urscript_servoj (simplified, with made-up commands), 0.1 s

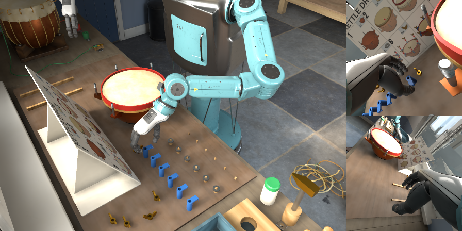R joints 69 72 -35 107 99 -79 -21, 499 -330 212, 0 0 -100, 62 79 0, 60, tips 15 9 124, 21 84 125, 4 84 125. L joints 75 49 -64 95 51 -63 35, 631 258 65, 1 0 -100, -99 17 -1, 43, tips 15 -18 124, 24 -76 125, 6 -76 125. Torso joints 187. Base. Camera 1046 800 790, -52 -53 -67, -71 71 -1
right: servoj([1.2071, 1.2517, -0.6035, 1.8708, 1.7365, -1.3868, -0.3584])
right: rq_move(96)
right: set_thumb([0.015, 0.009, 0.124])
right: set_index([0.021, 0.084, 0.125])
right: set_middle([0.004, 0.084, 0.125])
left: servoj([1.3039, 0.8604, -1.1112, 1.6607, 0.8964, -1.1003, 0.6102])
left: rq_move(140)
left: set_thumb([0.015, -0.018, 0.124])
left: set_index([0.024, -0.076, 0.125])
left: set_middle([0.006, -0.076, 0.125])
set_torso([0.187])
set_base([0.000, 0.000, 0.0000])

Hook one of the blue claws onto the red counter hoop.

right: set_index([0.021, 0.083, 0.125])
right: set_middle([0.004, 0.085, 0.125])
left: servoj([1.2829, 0.8559, -1.1156, 1.6502, 0.8782, -1.0766, 0.6131])
left: rq_move(137)
left: set_thumb([0.015, -0.017, 0.124])
left: set_index([0.024, -0.077, 0.125])
